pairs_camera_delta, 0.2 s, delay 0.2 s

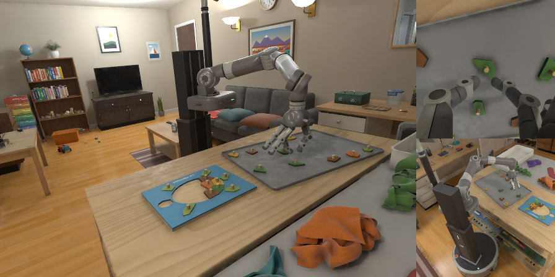R 374 41 1023, 8 94 32, -98 13 -15, 19, tips 0 -22 176, 30 124 157, 0 20 178, -30 124 157. Base. Camera 476, -8 -94 -32

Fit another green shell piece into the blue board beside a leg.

position x=+2 y=+36 z=+5 rotation rx=+0.1 ry=+0.0 rz=+0.0 grip=-1 thumb thumb_x=+0 thumb_y=+0 thumb_z=+0 index index_x=+0 index_y=-1 index_z=+1 middle middle_x=+0 middle_y=-1 middle_z=-1 ring ring_x=+0 ring_y=+0 ring_z=+0 | base forward=+0 left=+0 turn_left=+0.0
